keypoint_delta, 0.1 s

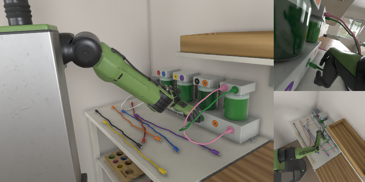R 275 471 966, 41 91 -3, 51 -26 -82, 10, tips 17 29 107, 18 64 108, 7 43 70, -10 42 61. Base. Camera 508, -2 28 96, 100 6 0

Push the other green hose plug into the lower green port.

R500500500502498497497501504t500504500i500495500m499500505r500499505 B500500500
